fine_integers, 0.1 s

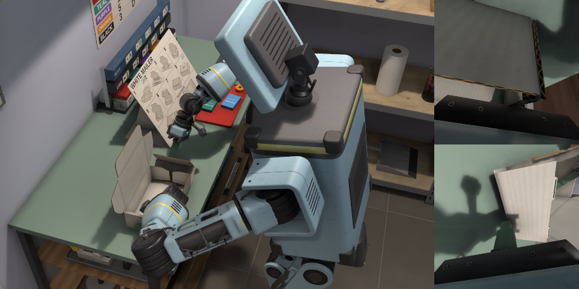R 503 -133 62, 15 57 -81, -6 82 57, 0. L 486 163 29, 61 5 -79, -8 100 0, 9. Base. Camera -147 1141 1447, 26 -69 -68, -94 -35 1
50312,-13293,6183,-240,28410,9014,0,48585,16264,2880,-948,24879,345,947,0,0,0

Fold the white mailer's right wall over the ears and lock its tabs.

50377,-13170,6106,-255,28429,9040,32,48633,16399,2167,-905,24728,378,895,-1,-3,0
